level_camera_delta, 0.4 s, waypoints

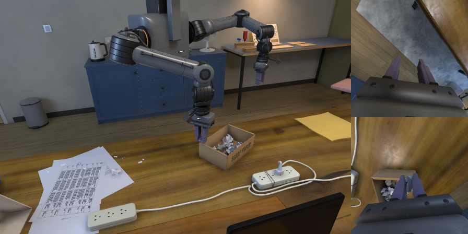R 88 509 791, 0 100 0, -84 0 54, 20. L 506 446 1327, 0 100 0, -65 0 -76, 45. Base. Camera 624, -2 45 89, 100 4 0

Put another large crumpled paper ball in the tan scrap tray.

R586507504500521500492 L500500500500500500500 B500500500
